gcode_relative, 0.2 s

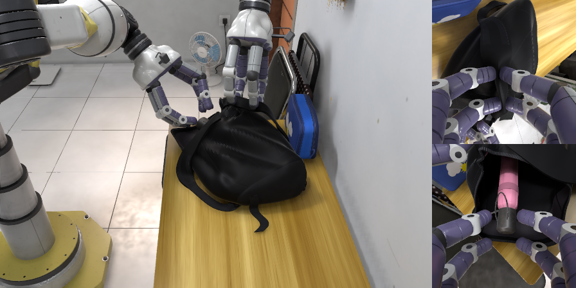R 646 239 65, 71 -2 -70, -35 -87 -33, 44, tips 30 -34 235, 29 36 234, -29 36 235, -29 -36 235. L 812 193 169, 11 -57 -82, 3 -82 57, 2, tips 29 3 228, 29 -25 228, -29 -15 222, -29 13 224. Camera 1091 -690 741, -30 73 -61, 93 38 0

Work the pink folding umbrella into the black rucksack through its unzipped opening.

T1 G91 G1 X2.1 Y2.5 Z0.1 A0.3 B-0.7 C0.0 S22.1
T1 M100 (thumb) 0.0 10.2 0.0
T1 M100 (index) 0.0 -8.8 0.0
T1 M100 (middle) 0.0 -8.8 0.1
T1 M100 (ring) 0.0 9.8 0.0
T2 G91 G1 X0.0 Y0.0 Z0.0 A0.0 B0.0 C0.0 S0.0
